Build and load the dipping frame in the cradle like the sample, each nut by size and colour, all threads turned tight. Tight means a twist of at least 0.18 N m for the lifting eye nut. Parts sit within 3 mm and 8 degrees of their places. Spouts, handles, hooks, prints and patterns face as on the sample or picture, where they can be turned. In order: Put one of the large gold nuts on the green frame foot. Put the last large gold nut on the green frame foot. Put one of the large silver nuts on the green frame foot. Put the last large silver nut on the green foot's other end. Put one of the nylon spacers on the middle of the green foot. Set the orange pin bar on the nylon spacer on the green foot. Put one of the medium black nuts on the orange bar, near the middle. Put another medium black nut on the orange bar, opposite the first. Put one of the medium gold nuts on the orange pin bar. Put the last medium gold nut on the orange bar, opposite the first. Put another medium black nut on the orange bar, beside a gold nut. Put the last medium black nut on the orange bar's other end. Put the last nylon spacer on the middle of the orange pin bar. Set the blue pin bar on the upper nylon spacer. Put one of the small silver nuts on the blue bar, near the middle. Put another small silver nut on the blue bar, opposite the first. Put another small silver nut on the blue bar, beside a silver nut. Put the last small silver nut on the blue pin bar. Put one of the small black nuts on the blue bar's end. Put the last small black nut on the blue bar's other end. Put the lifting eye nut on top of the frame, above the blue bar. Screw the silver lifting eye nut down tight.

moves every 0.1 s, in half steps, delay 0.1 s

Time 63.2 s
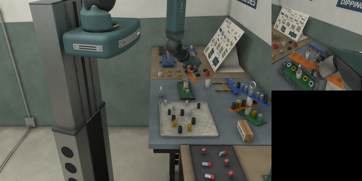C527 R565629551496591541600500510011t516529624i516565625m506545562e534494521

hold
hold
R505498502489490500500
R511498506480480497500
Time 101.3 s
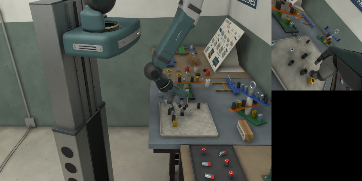C527 R539648485500600499599500510015t515526624i515568625m506544574e553517483

R484510459502520499500
R490506474500512500500
R495504487500506500500
hold
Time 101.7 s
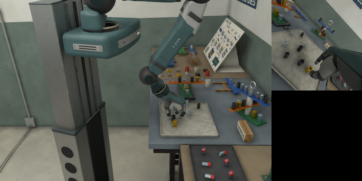C527 R536649479500600500600500500015t515526624i515568625m506544574e553521476

R501500497
hold
hold
hold
R500516504500498500500
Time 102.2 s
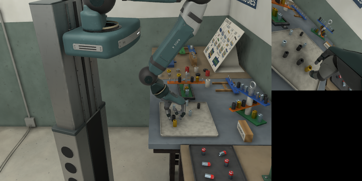C527 R536649479500600500600500500015t515526624i515568625m506544574e553521475

R499530509
R499530509500496500500
R500522506
R500512504
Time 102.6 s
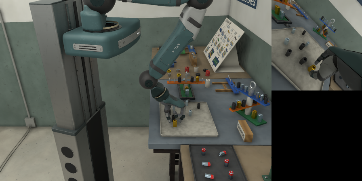C527 R536655481500600500600500502015t515526624i515568625m506544574e553526477

hold
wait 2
Rt500503501i500494500
hold
Rt500504500i501494500
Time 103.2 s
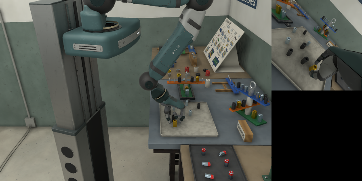C527 R536655481500600500600500502012t515527624i515566626m506544574e553527478

Rt500505500i501494500
Rt500505500i501494500
Rt500505500i501494500
Rt500502499i500496499
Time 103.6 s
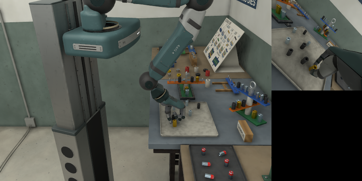C527 R536655481500600500600500502006t515531625i516560626m506544574e553527478

Rt501506497i501493497m500500498
Rt501511496i501490496m500500497
Rm500500497
R501490502t501511497m500500497
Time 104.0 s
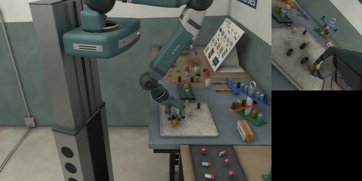C527 R536655481500600500600500502005t515531624i516559625m506544572e553527478

R500472504500498500500i502490497m500500497
R501450519500492500500m500500497
R506434541500484500500m500500497
R509426565500474500500
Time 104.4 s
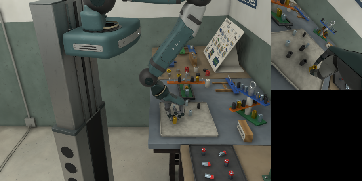C527 R537648483500600500600500506005t515532624i516559626m506544569e553517482

R510428584500468500500m500500497
R512440599500464500500
R512458610501462502500m500500497
R513476618501462502500
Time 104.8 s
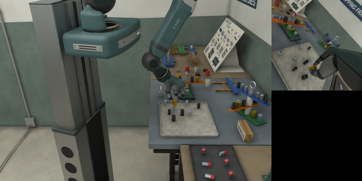C527 R539635501500600500596500529005t515532624i516559626m506544566e546500502

R513490620500464500500m500500497
R514496621500466500500
R512500622502468499500
R512502622502472499500
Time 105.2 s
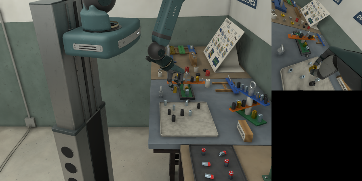C527 R542633524500600499586501552005t515532624i516559626m506544563e536494519

R512502622502474499500
R514502621500476500500
R512502622500478500500
R509502608500482500500
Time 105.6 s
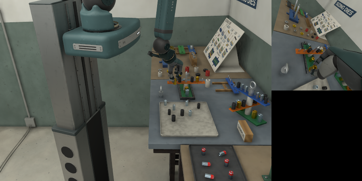C527 R545634549500600499575500567005t515532624i516559626m506544563e527493530

R507500588502488499500
R506500562502492499500
R502500538
R501500519500498500500
